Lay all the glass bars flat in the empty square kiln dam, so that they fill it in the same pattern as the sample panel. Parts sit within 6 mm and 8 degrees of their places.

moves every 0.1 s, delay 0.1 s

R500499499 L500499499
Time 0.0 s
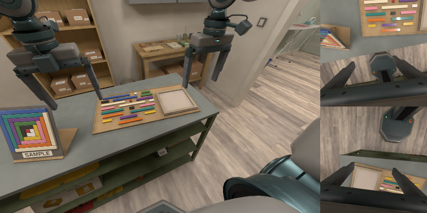C545 R540569352500600500407500464128e611482309 L431570323500600500593500537128e365516272 E479544

E509500
E529500
E548500
E553500
hold
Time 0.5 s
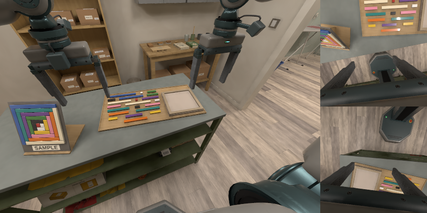C545 R551569348500600500404500472128e618483299 L440570329500600500596500529128e369516283 E484544

R499499498
hold
hold
hold
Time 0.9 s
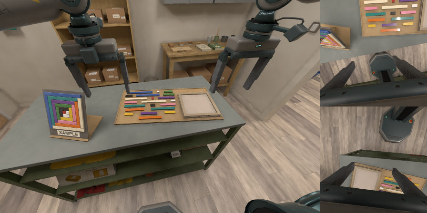C545 R566569341500600500401500484128e626482283 L453570336500600500599500516128e377516300 E491544

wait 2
B500500502
B502500511
B505500527
L498500499 B508501544
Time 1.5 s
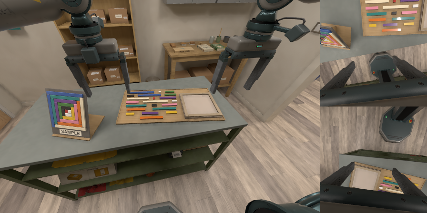C545 R566569341500600500401500484128e625483284 L453569336500600500599500516128e377516301 E491544

B511501557
B512501567
B513501572
B513502572
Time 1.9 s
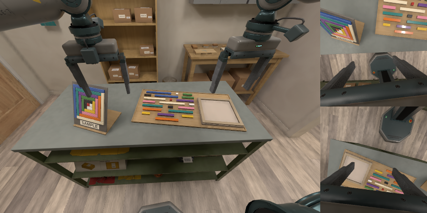C545 R566569341500600500401500484128e628482279 L453570336500600500599500516128e380516302 E491544

B513502567
B510501558
B508500545
B505500528
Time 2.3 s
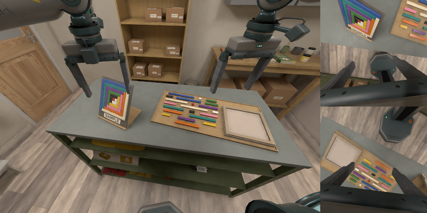C545 R566569341500600500401500484128e626482282 L453570336500600500599500516128e378516299 E491544

B502500512
hold
hold
hold
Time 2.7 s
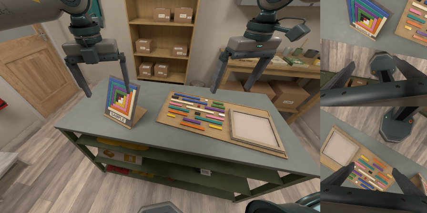C545 R566569340500600500401500484128e626482283 L453570336500600500599500516128e377516300 E491544

hold
hold
E488500
E462500
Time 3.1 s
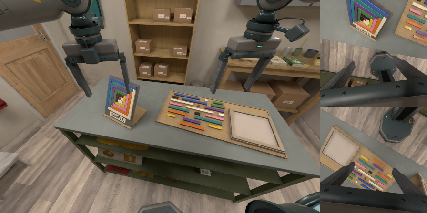C545 R566569341500600500401500484128e626482283 L453570336500600500599500516128e377516300 E491544

E428500
E402500
E395500
E410500
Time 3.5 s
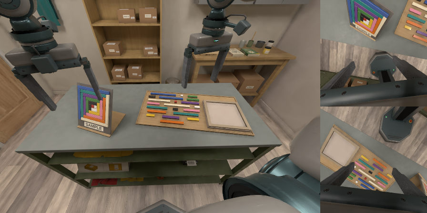C545 R532569354500600500409500458128e606482316 L425570318500600500591500543128e362516263 E475544

E442500
hold
hold
hold
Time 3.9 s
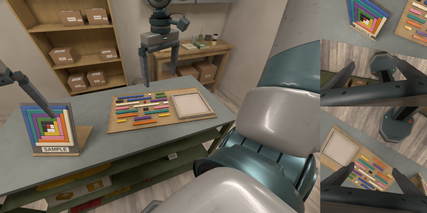C545 R499569358500600500423500436128e580482339 L405570296500600500577500564128e358516227 E461544

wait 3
L503499493
L505499488
L505499487
hold
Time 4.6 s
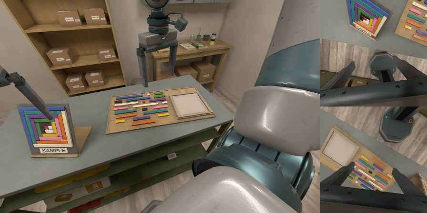C545 R499569358500600500423500436128e580482340 L405570295500600500577500564128e358516226 E460544

L502499495
hold
hold
hold
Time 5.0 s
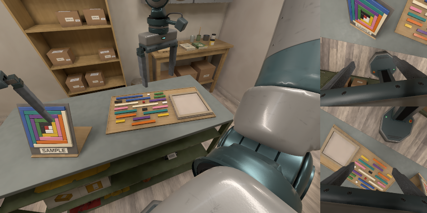C545 R499569358500600500423500436128e580482340 L406570293500600500577500564128e358516225 E460544

hold
L500499497
L500498496
hold
hold
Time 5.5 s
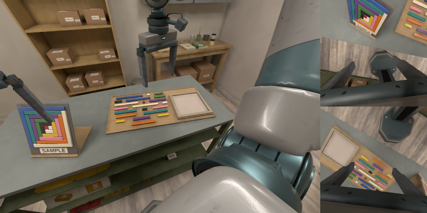C545 R499569358500600500423500436128e580482340 L406570293500600500577500564128e358516224 E460544

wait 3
R502498500500501500500
R504498502501502500500
R508497505501505501500
R512496509502507501500
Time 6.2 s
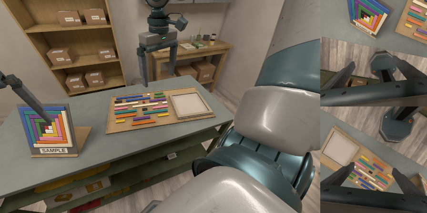C545 R499568359500600500423500437128e581483339 L406569292500600500577500564128e358516224 E460544

R517494512502510501500
R521493516503513501500
R525493519503515501500
R530493521504518502500e524505490
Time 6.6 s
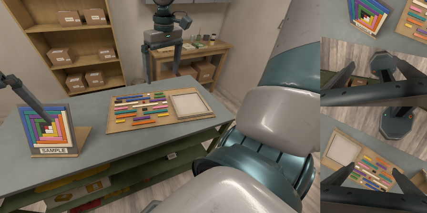C545 R504567363499600502416500445128e587484338 L406569292500600500577500564128e357516224 E460544

R534493523504520502500e528507489
R539493524504522503500e530509487
R542494525503523503500
R546496525503525504500
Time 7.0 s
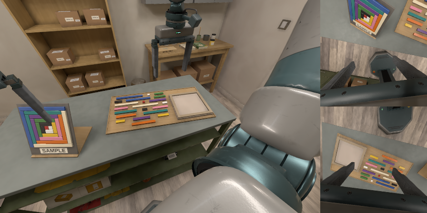C545 R513566369497600506408500461128e594486335 L406570292500600500577500564128e357516224 E460544

R548499525502527504500
R551502524502528504500
R552506523501529504500
R552510521500530504500
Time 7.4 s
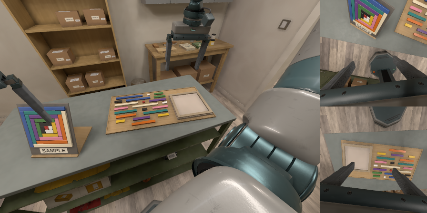C545 R527565378494599509401495487128e606493331 L406570293500600500577500564128e357516224 E460544

R552514519499531504500e534532491
R550518517499531504500e533536492
R548522516498531505500e531540495
R545526514497530504500e528542497
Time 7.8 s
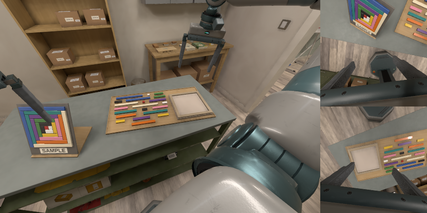C545 R544570385492599510403489523128e620506327 L406569293500600500577500564128e357516224 E460544

R541530513496530504500e525543499
R536534512495529504500e521544502
R530537510495528503500e518546505
R524539509494526503500e514547508
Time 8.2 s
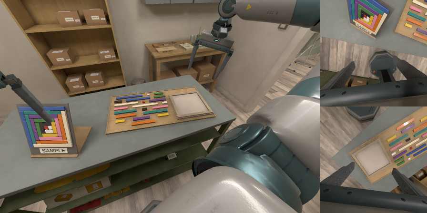C545 R555578389490599509414486549128e626515326 L406569293500600500577500564128e357516224 E460544

R519539508494525502500e510547511
R513540508494524501500e506546513
R508539508494522501500e502546516
R502538507494521500500e498544518
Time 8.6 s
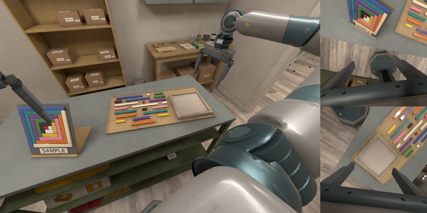C545 R562590392488599506431488571128e630529328 L406570293500600500577500564128e357516224 E460544

R498536507495520499500e495543520
R494534507495518498500e491540522
R491531508496517498500e489535522
R489528508496515498500e487531522
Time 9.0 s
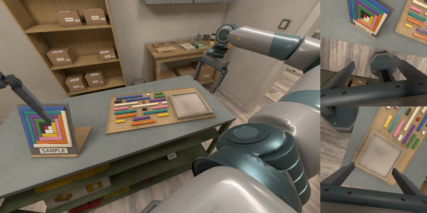C545 R562602395489599502448492585128e629542333 L406569292500600500577500564128e357516224 E460544

R487525508497514497500e486527522
R486522507498513497500e484522522
R486518507498512496500e483519521
R486515507499510496500
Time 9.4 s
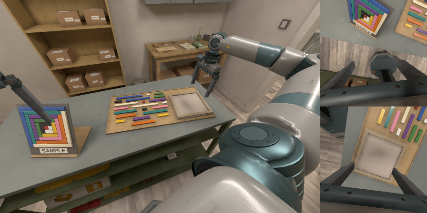C545 R559610398492600500462497592128e625550339 L406569292500600500577500564128e357516224 E460544

R487513507499509496500
R487510507500508496500
R488508506500508497500
R489506505501507497500
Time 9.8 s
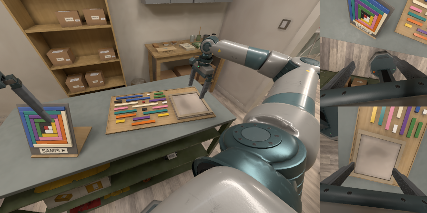C545 R555615400496600499471500596128e621554344 L406569292500600500577500564128e357516224 E460544

R491504505501506497500e488504512 Le500501501
R492503504
R494501503501503498500
R495500502
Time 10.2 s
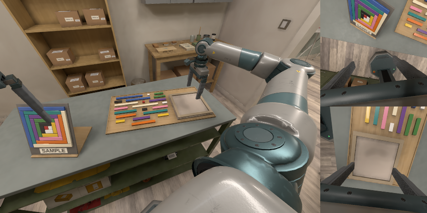C545 R552617402498600499478500598128e618557347 L406569292500600500577500564128e357516224 E460544

hold
R499499499500501499500
hold
hold
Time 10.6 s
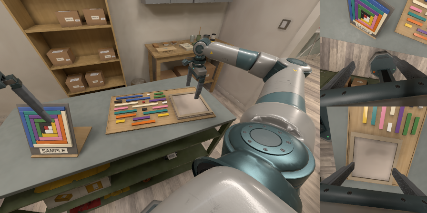C545 R551617403500600500480500598128e616557349 L406569292500600500577500564128e357516224 E460544

hold
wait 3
R499498497
hold
hold
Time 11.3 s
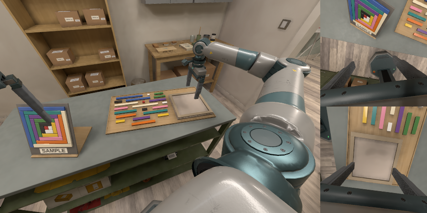C545 R550617403500600500480500598128e616557349 L406569292500600500577500564128e357516224 E460544

R500498498
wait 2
R494501500500500500460
R485505501500500500460
R469508504500500500460
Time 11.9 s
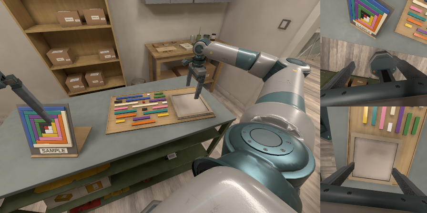C545 R550617403500600500480500598116e616557349 L406569292500600500577500564128e357516224 E460544

R453509507501500500460 L500500499
R441509509501500500460
R433508510501500500468
R429508511
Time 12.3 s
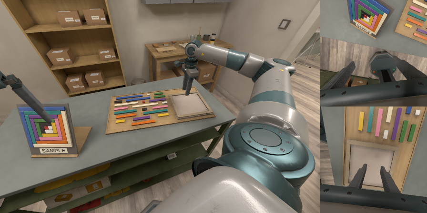C545 R539620405500600500480500598046e608560356 L406570292500600500577500564128e357516224 E460544

R427508511
R427509511e436511532
R427509511e434510529
R427509511
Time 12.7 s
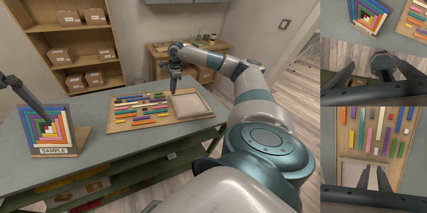C545 R517623408500600500480501598023e591565366 L406570292500600500577500564128e357516224 E460544

R427508512
R427509511
R427508512
R427508511
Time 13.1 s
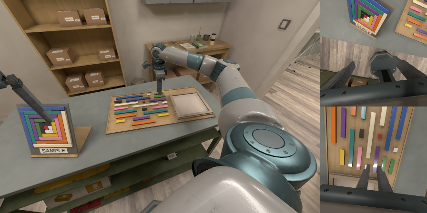C545 R496626412501600499480501598023e570567373 L406569292500600500577500564128e358516224 E460544

R427508511
R427509511
R427509511
R427509512
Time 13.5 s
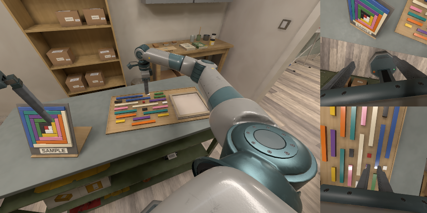C545 R471629416500600499480501598023e542569376 L406569292500600500577500564128e358516224 E460544

R429509511
R433512510
R441516509
R457519507
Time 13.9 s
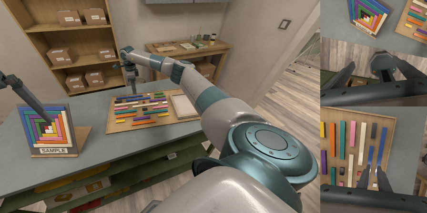C545 R452632419501600499480501598023e524569374 L407569292500600500577500564128e358516224 E460544

R474520504
R489515502
hold
hold
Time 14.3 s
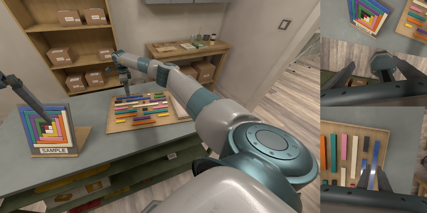C545 R441638421501600500480501598023e509570370 L407570292500600500577500564128e358516224 E460544

hold
hold
hold
hold
hold
